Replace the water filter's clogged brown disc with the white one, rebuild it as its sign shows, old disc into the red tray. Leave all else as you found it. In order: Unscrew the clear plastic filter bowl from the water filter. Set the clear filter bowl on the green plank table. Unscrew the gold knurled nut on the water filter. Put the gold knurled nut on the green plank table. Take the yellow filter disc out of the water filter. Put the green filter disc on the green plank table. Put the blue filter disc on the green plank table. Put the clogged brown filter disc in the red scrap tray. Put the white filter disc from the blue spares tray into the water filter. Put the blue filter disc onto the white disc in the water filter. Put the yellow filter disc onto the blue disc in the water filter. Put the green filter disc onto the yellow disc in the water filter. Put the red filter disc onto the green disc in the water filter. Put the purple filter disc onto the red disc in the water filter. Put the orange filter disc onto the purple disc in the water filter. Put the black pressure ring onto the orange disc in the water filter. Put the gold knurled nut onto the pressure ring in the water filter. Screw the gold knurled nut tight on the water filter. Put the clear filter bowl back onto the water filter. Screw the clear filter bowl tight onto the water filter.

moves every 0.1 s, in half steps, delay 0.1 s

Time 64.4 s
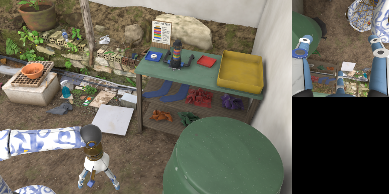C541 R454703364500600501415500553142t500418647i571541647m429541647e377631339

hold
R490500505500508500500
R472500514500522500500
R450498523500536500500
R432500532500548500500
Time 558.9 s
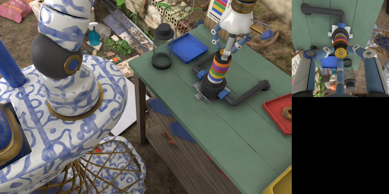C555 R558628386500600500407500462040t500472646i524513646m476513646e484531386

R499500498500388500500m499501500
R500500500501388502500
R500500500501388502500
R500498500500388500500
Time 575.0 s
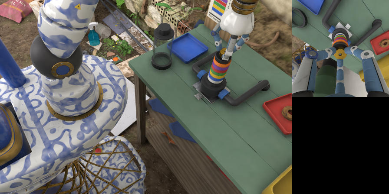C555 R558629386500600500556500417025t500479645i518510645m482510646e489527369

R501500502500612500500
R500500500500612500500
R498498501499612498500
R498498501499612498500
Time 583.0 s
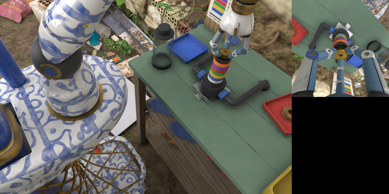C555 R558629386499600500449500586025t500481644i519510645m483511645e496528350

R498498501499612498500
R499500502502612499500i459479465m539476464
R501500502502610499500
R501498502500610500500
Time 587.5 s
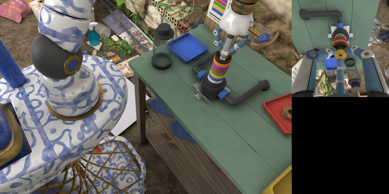C555 R558629386500600500400500494025t500480645i518509645m482510645e484532386

Rt500518491i476487486m524486485
Rt500501500i499500500m501500500
Rt500499500i501500500m499500500
Rt500499500i501501500m499501500
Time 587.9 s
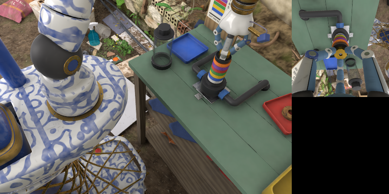C555 R558629386500600500400500494028t500478646i521510646m481511646e484532386

Rt500499499i500501499m499501499
R500500500t500498499i500501499m498501499
Rt500497499i501501499
Ri501501500
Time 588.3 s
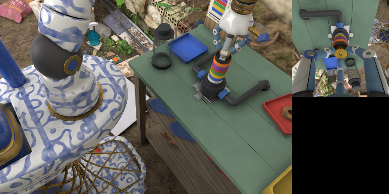C555 R558629386500600500400500493032t500476645i522511645m480512645e484532386

Rt500499500
hold
Rt500499501i501501501m497502501
Rt500498501i502502501
Rt500497501m497502501
Rt500498501m498501501
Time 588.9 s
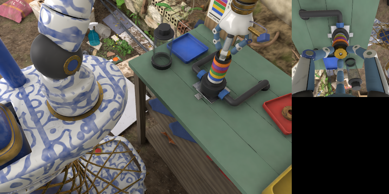C555 R558629386500600500400500493038t500473646i524513646m476514646e484532386

R500500500500476500500e498504509
R500500500500432500500t500499501
R500500500500402500500
R499498498500394500500
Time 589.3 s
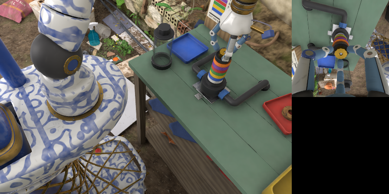C555 R558629386500600500412500452041t500471647i524514646m475514646e485531385

R500498500500392500500
R500500500500392500500i501501501
R500500500500390500500
R500498500501390502500
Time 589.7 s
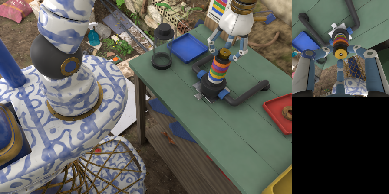C555 R558629386500600500475500403042t500471647i525514647m475514646e486529379

R500498500501392502500
R502500499500392500500
R500500500500416500500
R500500500500460500500
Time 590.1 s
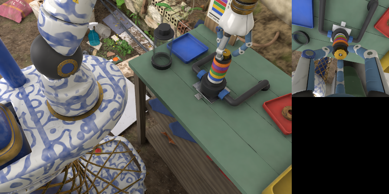C555 R558629386500600500548500412042t500471647i526515647m475514646e487527374

hold
hold
R500500500500494500500t500503500i497498500m502499500
R500500500500490500500t500509500i492495500m507496500
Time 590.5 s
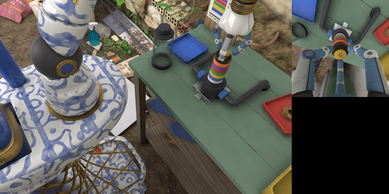C555 R558629386500600500553500415041t500471647i525514647m475514646e488527373

Rt500505500i497498499m503498500
R499498498500498500500t500511496i486492494m513492495
Rt500522488i471484481m528484482
R500500500500502500500t500527484i467481476m533481476
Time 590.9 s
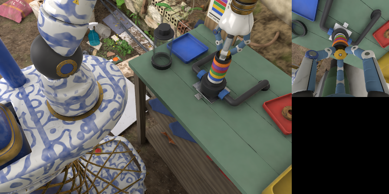C555 R558629386500600500556500417026t500479646i518510645m481511646e487527373

R500500500500518500500t500525486i469483479m532482478
R500498500500532500500t500525486i469482478m532482477
R500498500500532500500i468482477
R500500500500526500500t500526485i468481476m533481476
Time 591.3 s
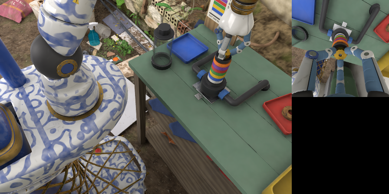C555 R558629386500600500540500408025t500480645i518510645m481511645e487528374

R500500500500520500500t500527484i467481475m534480474
R500498500500516500500i466481474
Rt500528483i466480473m535480473
Ri465480472m536479472
